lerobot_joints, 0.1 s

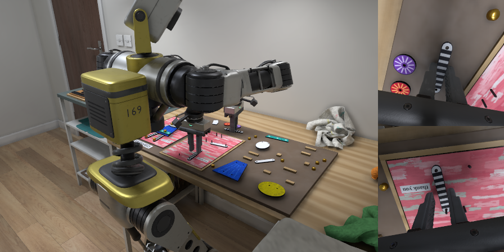R joints 87 7 -111 121 76 -73 -75, 241 12 46, 0 0 -100, -19 98 0, 22. L joints 81 10 -101 63 88 -75 -21, 522 45 26, 0 0 -100, -96 -27 0, 15. Torso joints 390. Base. Camera -427 -668 555, 63 67 -40, 72 -70 -3
{"right_j1.pos": 87.3, "right_j2.pos": 7.3, "right_j3.pos": -111.2, "right_j4.pos": 121.3, "right_j5.pos": 76.2, "right_j6.pos": -73.3, "right_j7.pos": -74.6, "right_grip.pos": 20, "left_j1.pos": 80.7, "left_j2.pos": 10.4, "left_j3.pos": -101.0, "left_j4.pos": 62.8, "left_j5.pos": 87.5, "left_j6.pos": -74.6, "left_j7.pos": -20.9, "left_grip.pos": 14, "t1.pos": 390.3, "forward.pos": 0.0, "left.pos": 0.0, "turn_left.pos": 0.0}

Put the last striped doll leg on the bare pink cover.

{"right_j1.pos": 89.0, "right_j2.pos": 8.5, "right_j3.pos": -109.3, "right_j4.pos": 123.3, "right_j5.pos": 78.3, "right_j6.pos": -74.5, "right_j7.pos": -74.1, "right_grip.pos": 20, "left_j1.pos": 82.5, "left_j2.pos": 11.6, "left_j3.pos": -100.1, "left_j4.pos": 65.9, "left_j5.pos": 88.0, "left_j6.pos": -76.5, "left_j7.pos": -20.4, "left_grip.pos": 10, "t1.pos": 390.4, "forward.pos": 0.0, "left.pos": 0.0, "turn_left.pos": 0.0}
